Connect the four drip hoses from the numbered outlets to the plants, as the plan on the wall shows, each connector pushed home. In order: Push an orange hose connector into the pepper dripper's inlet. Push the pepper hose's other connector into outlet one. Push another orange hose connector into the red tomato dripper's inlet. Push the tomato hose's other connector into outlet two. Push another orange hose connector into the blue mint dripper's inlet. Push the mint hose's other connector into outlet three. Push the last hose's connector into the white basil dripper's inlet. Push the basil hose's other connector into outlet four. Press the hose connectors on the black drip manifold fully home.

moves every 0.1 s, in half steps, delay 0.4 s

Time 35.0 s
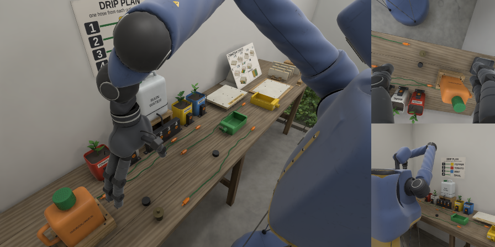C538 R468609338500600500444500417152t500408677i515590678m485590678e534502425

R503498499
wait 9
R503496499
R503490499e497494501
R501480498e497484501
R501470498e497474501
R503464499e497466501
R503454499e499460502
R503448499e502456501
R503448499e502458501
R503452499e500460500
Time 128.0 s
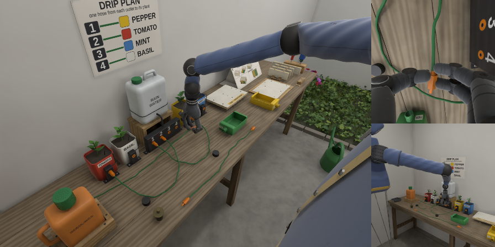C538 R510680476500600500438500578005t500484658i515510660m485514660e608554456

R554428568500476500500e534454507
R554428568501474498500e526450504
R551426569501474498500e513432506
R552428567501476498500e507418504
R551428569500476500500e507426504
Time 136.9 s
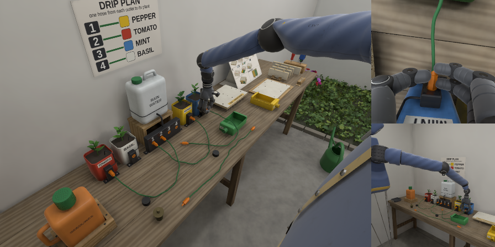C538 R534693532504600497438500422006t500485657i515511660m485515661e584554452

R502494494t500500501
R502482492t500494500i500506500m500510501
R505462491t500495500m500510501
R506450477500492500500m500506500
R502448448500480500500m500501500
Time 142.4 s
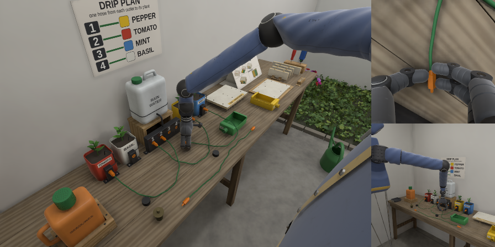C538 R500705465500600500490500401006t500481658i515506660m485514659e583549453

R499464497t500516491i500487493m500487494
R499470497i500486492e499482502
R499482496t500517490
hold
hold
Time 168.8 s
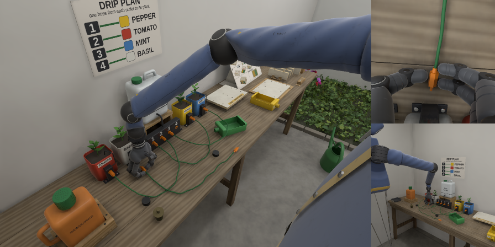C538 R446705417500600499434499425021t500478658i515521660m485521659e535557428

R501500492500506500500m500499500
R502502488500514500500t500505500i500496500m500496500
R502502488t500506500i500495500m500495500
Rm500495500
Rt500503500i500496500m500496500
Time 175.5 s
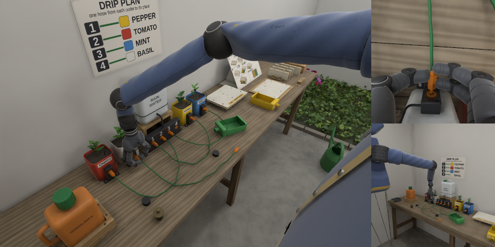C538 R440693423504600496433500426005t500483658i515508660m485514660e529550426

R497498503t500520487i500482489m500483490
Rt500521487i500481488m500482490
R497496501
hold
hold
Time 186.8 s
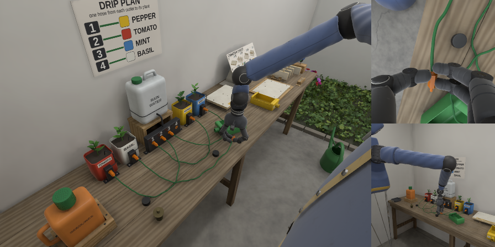C538 R558684451500600500408500540003t500485658i515508661m485514659e650541454

R424486526500462500500i500480486e422492513
R414492531502462501500e417496511
R409496533502462501500e409498508
R409500535500462500500
R407502535502462501500
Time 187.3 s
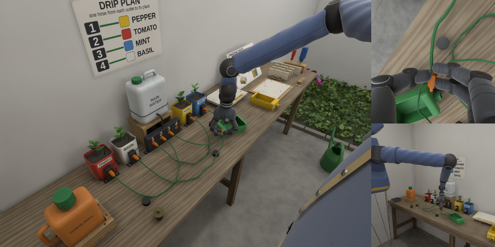C538 R545678457500600499400500508003t500485658i515507661m485514659e640538456

R414504531502462501500
R422504527502462501500e413502495
R433504524502462501500e422500494
R438504522502460501500e429504492
R448508519502462501500e438508490
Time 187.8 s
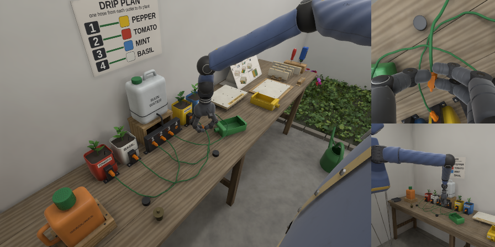C538 R521679467500600499404500473003t500485658i515507661m485514659e615537458

R450514517502462501500e437508488
R455526517500464500500e433514485
R454536519501468503500e432522484
R463540517502478501500e445532482
R475536513502488501500e459534484
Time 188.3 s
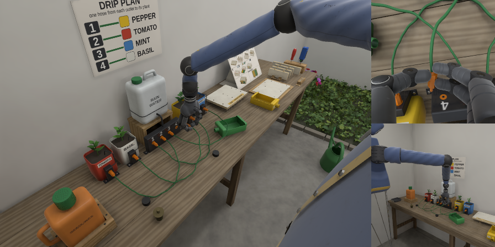C538 R504682474501600499420500440003t500485658i515507661m485514659e595537457

R488524505
Rt500520487i500481487m500484491
Rt500519488i500481488
R501494498t500516490i500484490m500486493
Rt500516491m500487494
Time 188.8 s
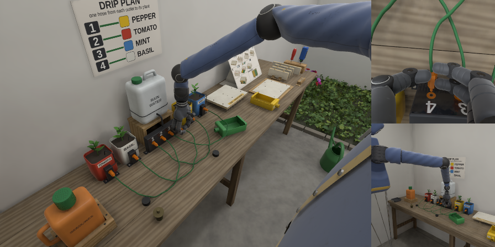C538 R494692479501600499434500424003t500485658i515507661m485514659e579543453

hold
hold
R499496497
hold
hold
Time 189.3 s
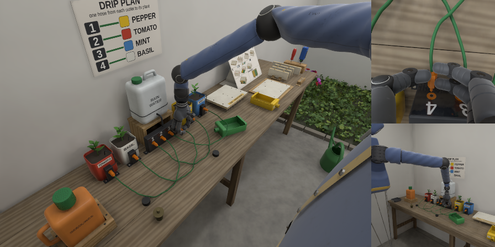C538 R494692479500600500434500425003t500485659i515508662m485514660e579543453

R501496498
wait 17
R497496497501498503500
R494494498503498503500
R496494501
R495496503
R495496503
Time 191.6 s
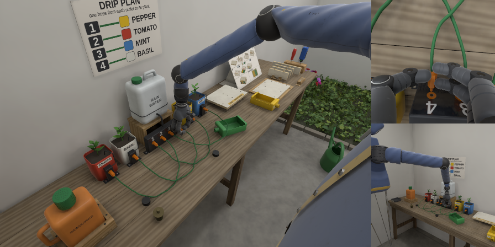C538 R493692479500600500435500424003t500485659i515508662m485514660e580543453

R493496502
R492496504
R494498504
R495496503
R495496503t500518488i500482488m500485492
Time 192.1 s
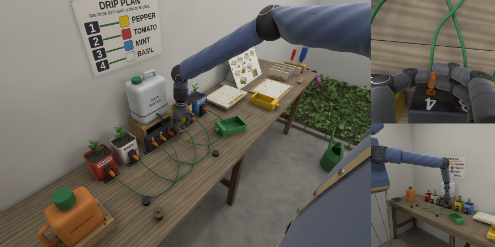C538 R492692480499600501435500424003t500485659i515508662m485514660e579543453

Rt500520486i500480487m500483490
R495496503t500522484i500479485m500482489
hold
Rt500522485i500479486
hold
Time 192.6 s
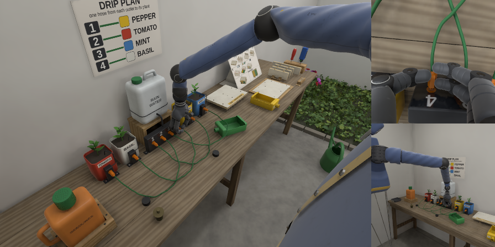C538 R491692481499600501435500424003t500485659i515507662m485513660e578543452

hold
R496496501
R492494504
R487492508
R484492511
R484492511501500503500
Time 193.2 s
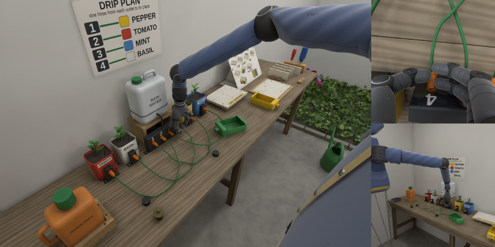C538 R491692482499600501435500424003t500485659i515507662m485513660e577543452

hold
R490490505
hold
R496492501
R499494497
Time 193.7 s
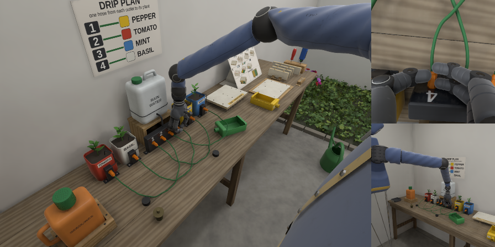C538 R489692483499600501435500424003t500485659i515507662m485514660e576544452

hold
R499494497
hold
hold
Rt500520486i500482487m500483490
Rt500511492i500493492m500491494
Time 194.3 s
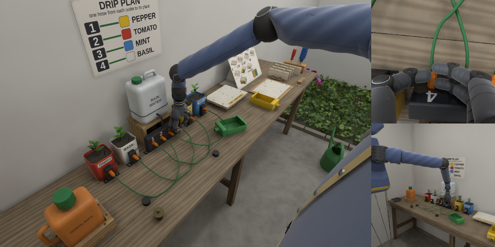C538 R489692483498600501435500424002t500485659i515507662m485513660e577544452

Rt500500498i500506497m500501498
Rt500495500i500511499m500505500
Rt500495500i500510499
Ri500507500
Ri500502500
hold
R503486497t500494500i500505500m500506500
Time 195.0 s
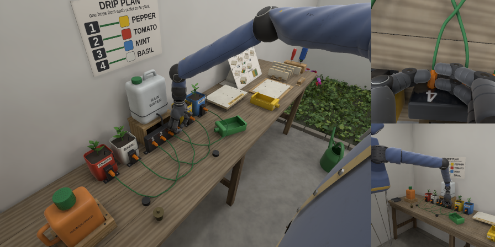C538 R489691483498600501435500424011t500482658i515515660m485516660e577544452

R504466493
R513442487m500505500e518464510
R527426475i500502500e535452516
R538418462t500494500i500506500m500506500e549450518
R543418451499502497500t500488504i500514506m500514506e552452515
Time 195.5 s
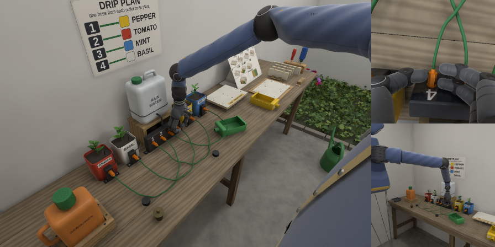C538 R490690482498600501435500424022t500477658i515521660m485521660e577543452

R543418445t500485509i500515509m500515509e553454513
R543418440t500490507e554454509
R541418440497502497500e550456508
R539418439t500499501e547458505
R537430445497502497500e541468503
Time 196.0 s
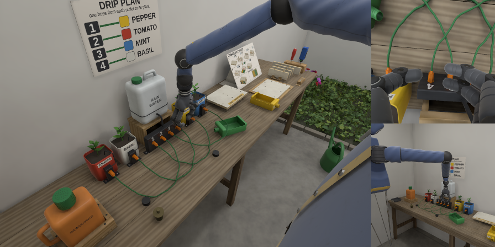C538 R498670474498600502434500424044t500466661i515533664m485533664e590529456

R529440457e531474502
R518458470e513484500
R507482484t500499501e504496499
Rt500499501e498500499
hold
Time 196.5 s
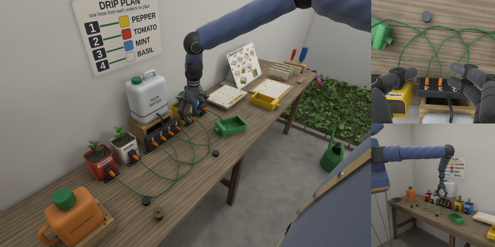C538 R508650459499600501433500426059t500459667i515540669m485540669e605517458

hold
hold
hold
R501496496
hold
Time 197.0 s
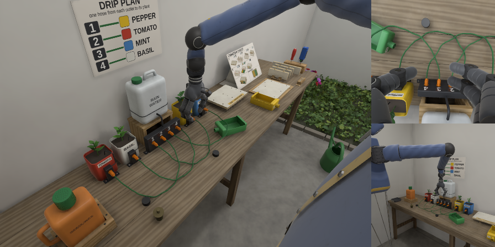C538 R510647457499600500433500426060t500458668i515540669m485540669e607514458

R501498496
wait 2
R484508503t500503497i500496494m500496494
R467522512499502497500t500512491i500489491m500489491
R445538520i500489492m500489492
R432548526i500490496m500490496
R430556528t500503498i500490499m500490499
